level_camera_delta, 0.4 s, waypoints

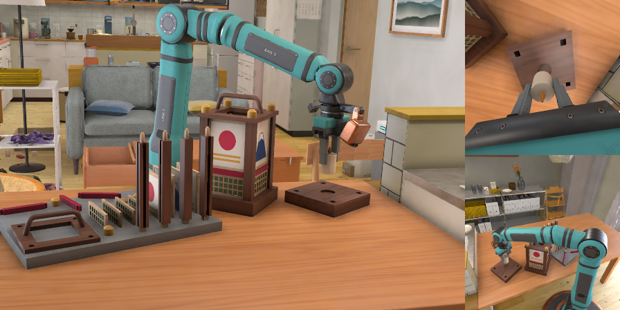R 283 385 1587, 0 100 -1, 71 0 70, 39. Camera 519, 1 24 97, 100 -3 0

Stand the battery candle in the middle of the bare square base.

R506548508500500500494
